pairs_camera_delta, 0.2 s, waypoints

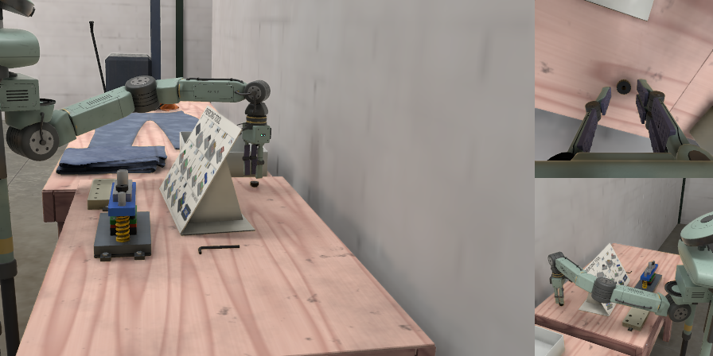R -40 -23 1858, -4 97 25, -52 -23 82, 41. Base. Camera 497, 4 -97 -25

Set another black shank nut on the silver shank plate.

position x=+0 y=+7 z=+2 rotation rx=+0.0 ry=-0.1 rz=-0.1 | base forward=+0 left=+0 turn_left=+0.0
